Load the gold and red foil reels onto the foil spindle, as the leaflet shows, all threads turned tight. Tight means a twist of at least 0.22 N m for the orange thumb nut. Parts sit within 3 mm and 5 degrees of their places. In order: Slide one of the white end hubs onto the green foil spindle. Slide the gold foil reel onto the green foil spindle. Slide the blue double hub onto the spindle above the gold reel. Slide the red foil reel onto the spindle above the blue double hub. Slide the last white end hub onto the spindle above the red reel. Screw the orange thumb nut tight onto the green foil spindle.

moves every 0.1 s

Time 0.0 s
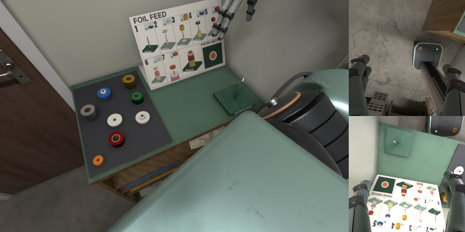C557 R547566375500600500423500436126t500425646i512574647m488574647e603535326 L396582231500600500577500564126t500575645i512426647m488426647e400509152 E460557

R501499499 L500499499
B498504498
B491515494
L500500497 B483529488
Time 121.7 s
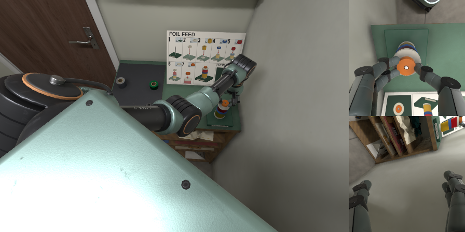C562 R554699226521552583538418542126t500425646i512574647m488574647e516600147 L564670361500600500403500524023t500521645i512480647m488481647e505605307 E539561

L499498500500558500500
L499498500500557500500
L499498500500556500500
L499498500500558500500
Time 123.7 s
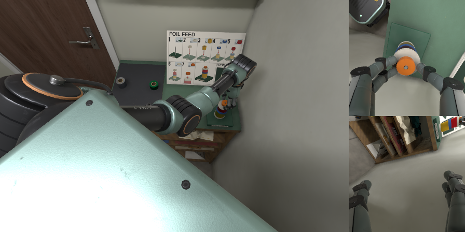C562 R554699226521552583538418542126t500425646i512574647m488574647e516600147 L564669361500600501474499597036t500527646i512473647m488474647e505605307 E539561

L499499499499443500500
L499499499500443500500
L499499499500442500500
L498499498500441499500
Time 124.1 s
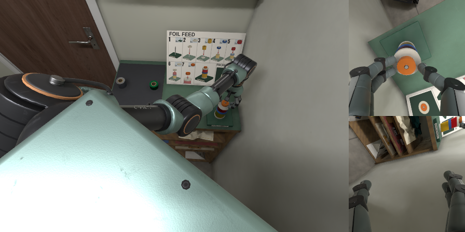C562 R554699226521552583538418542126t500425646i512574647m488574647e516600147 L564669361500600500411500545039t500528646i512473647m488472647e505605307 E539561

L498499498500442499500
L499499498500441500500
L499499499500441500500
L499499499500441499500
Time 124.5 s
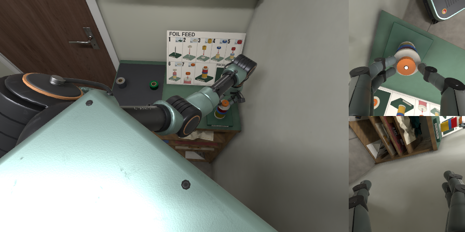C562 R554699226521552583538418542126t500425646i512574647m488574647e516600147 L564669361500600501408500461039t500528646i512473647m488472647e505605307 E539561

L499499499500442499500
L499499499500443500500
L499499499500442500500
L500499499500443499500
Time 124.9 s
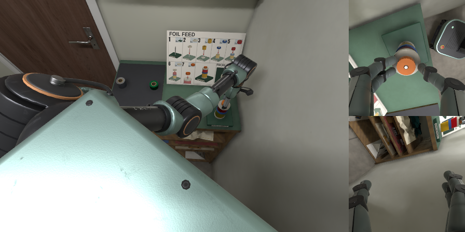C562 R554699226521552583538418542126t500425646i512574647m488574647e516600147 L564669361500600501468501405039t500528646i512473647m488472647e505605307 E539561

L500499499500442499500
L500499499500441499500
L500499500500442500500
L499499500500442500500
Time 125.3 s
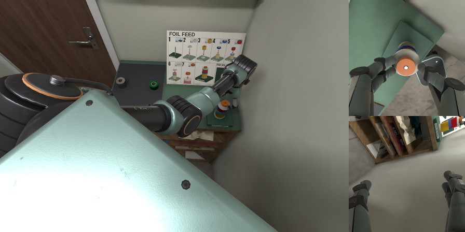C562 R554699226521552583538418542126t500425646i512574647m488574647e516600147 L564669361500600501552501415039t500528646i512473647m488472647e505605307 E539561

L499498500500443499500
L499499500500443499500
L499499500500442499500
L499499500500442500500
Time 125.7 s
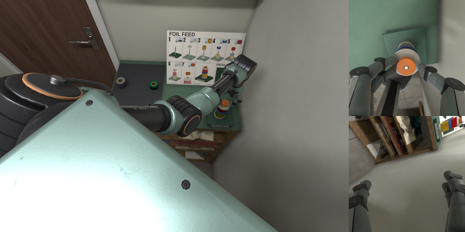C562 R554699226521552583538418542126t500425646i512574647m488574647e516600147 L564669361501600501598500483039t500528646i512473647m488472647e505605307 E539561

L499499500499442500500
L499499500500446499500
L499499500500466500500
L499499499500488500500
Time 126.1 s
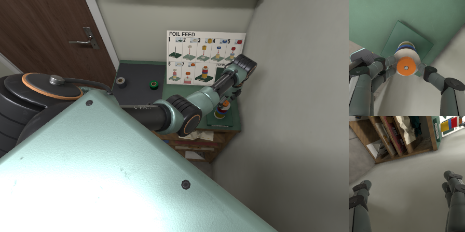C562 R554699226521552583538418542126t500425646i512574647m488574647e516600147 L564669361500600500590500544039t500528646i512473647m488472647e505605307 E539561

hold
hold
L499499499500501500500t500495500i500506500m500506500
hold
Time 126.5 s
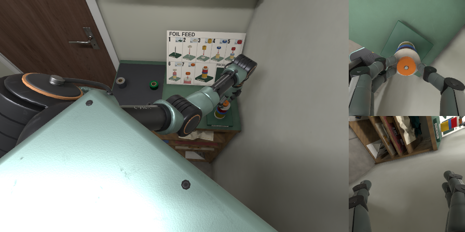C562 R554699226521552583538418542126t500425646i512574647m488574647e516600147 L564669361500600500590500543034t500526646i512475647m488475647e505605307 E539561

L500499499500502500500t500495500i500506500m500507500
L500499499499505500500t500495500i500506500m500507500
L499499499499513500500t500495500i500502500m500507500
L499499500500523500500t500499500m500504499
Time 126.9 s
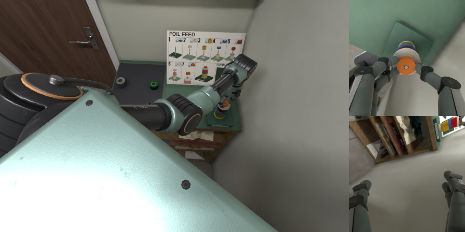C562 R554699226521552583538418542126t500425646i512574647m488574647e516600147 L564669361500600500595500530026t500522646i512478648m488481648e506604308 E539561

L499499499501539500500t500491497i500509497m500507497
L499499499500551500500t500483493i500515494m500513494
L500499499500556500500i500515494m500513495
L500499499500557499500t500483494i500515495
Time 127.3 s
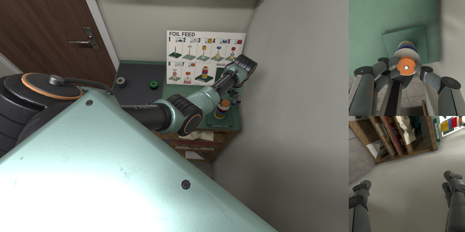C562 R554699226521552583538418542126t500425646i512574647m488574647e516600147 L564670360500600500591500458023t500521645i512479647m488482647e506604307 E539561

L499498499500559499500t500483493i500516495m500513495
L499498499500558500500t500481492i500518494m500515495
L500498499500558500500t500479491i500519493m500516494
L500498499500558500500t500478491m500517494
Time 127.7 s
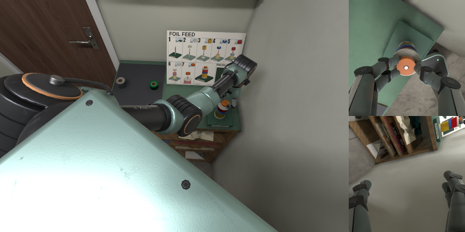C562 R554699226521552583538418542126t500425646i512574647m488574647e516600147 L564670360500600500527500404023t500521645i512479647m488482647e505605307 E539561

L499498499500559499500i500520493
L499498499500559499500
L500498499500559500500t500478490m500517493
L500498499500559500500
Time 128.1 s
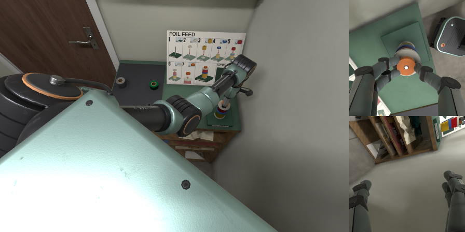C562 R554699226521552583538418542126t500425646i512574647m488574647e516600147 L564670361500600500444500417023t500521645i512480647m488482647e505605307 E539561

L500498499500558500500
L499498499500558500500
L499498499500559500500
L499498499500558500500
